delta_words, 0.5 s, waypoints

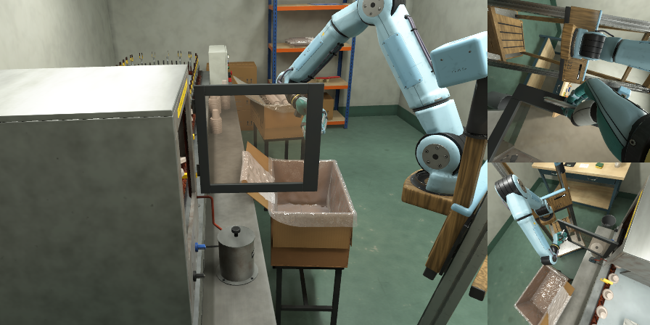R 192 428 1138, -32 54 -78, 92 1 -38, 0, tips 14 45 122, 22 50 124, 4 50 123, -12 48 121, -26 51 109. Camera 1574, -1 41 91, 100 2 0

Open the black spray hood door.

R left 7 down 1 away 52 tipnear 1 ccw 5t506529483i497484491m500495498r499501501l500498499
